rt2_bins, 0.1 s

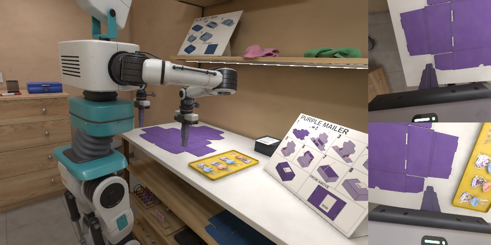R 402 -146 56, -1 0 -100, -8 -100 0, 0. L 434 270 56, -1 0 -100, -8 -100 0, 0. Base. Camera -373 -859 459, 71 66 -26, 69 -72 5

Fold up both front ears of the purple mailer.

0 128 128 128 128 128 128 255 128 128 128 128 128 128 255 128 128 128
